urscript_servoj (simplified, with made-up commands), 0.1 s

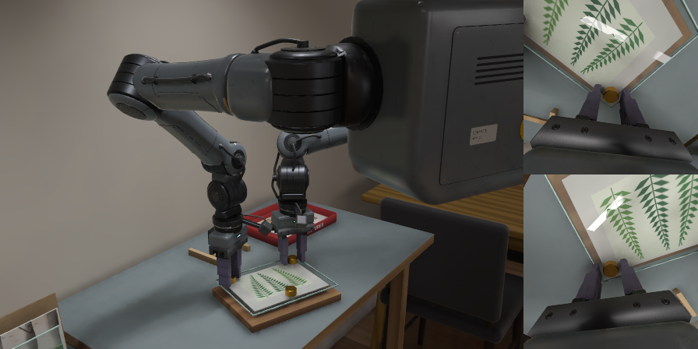R joints 65 4 -91 67 -77 -22 158, 460 14 55, 0 0 -100, 12 99 0, 36. L joints 88 28 -129 95 -50 -5 -167, 446 190 56, 0 0 -100, -60 80 0, 36. Torso joints 642. Base. Camera -593 636 682, 84 -43 -32, -46 -89 -1
right: servoj([1.1283, 0.0682, -1.5933, 1.1699, -1.3404, -0.3822, 2.7510])
right: rq_move(158)
left: servoj([1.5412, 0.4905, -2.2547, 1.6654, -0.8801, -0.0886, -2.9168])
left: rq_move(158)
set_torso([0.642])
set_base([0.000, 0.000, 0.0000])

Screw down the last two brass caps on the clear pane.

right: servoj([1.1487, 0.0663, -1.6291, 1.1765, -1.3225, -0.3529, 2.5579])
left: servoj([1.5159, 0.5077, -2.2123, 1.6601, -0.9113, -0.1044, -2.7361])
set_base([0.000, 0.000, 0.0001])
